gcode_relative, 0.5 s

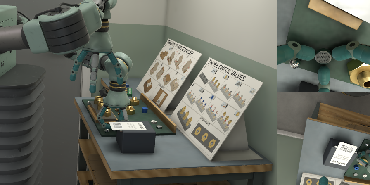R 403 -136 256, 0 0 -100, 0 100 0, 142, tips 0 -82 147, 71 41 147, -71 41 147. L 462 151 15, 0 0 -100, 36 93 0, 28, tips 0 22 132, 19 -11 133, -19 -11 133. Base. Camera 502 -1451 572, 2 97 -25, 100 0 7

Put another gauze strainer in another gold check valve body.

T2 G91 G1 X-0.2 Y-0.7 Z-0.3 A0.0 B0.0 C0.0 S18.3
T2 M100 (thumb) 0.0 -5.1 0.1
T2 M100 (index) -4.1 1.5 0.1
T2 M100 (middle) 5.1 2.1 0.1
